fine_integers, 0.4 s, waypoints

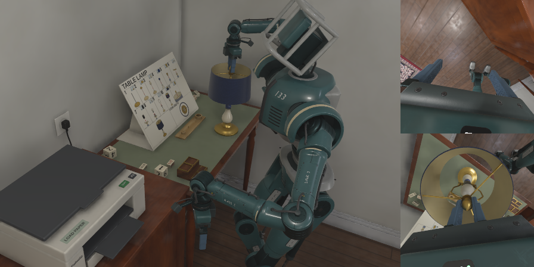R 151 -577 1077, 0 0 -100, -19 98 0, 22. L 418 302 880, 0 1 -100, 0 -100 -1, 110. Base. Camera 586 1262 1885, -13 -83 -54, -99 13 4
15130,-57734,107679,2994,-31256,13,2189,41843,30156,87955,-31354,-4,22,11000,0,0,0

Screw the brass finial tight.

15129,-57732,107679,3378,-31217,12,3689,41847,30136,87963,-31356,-4,20,11000,5,-6,0
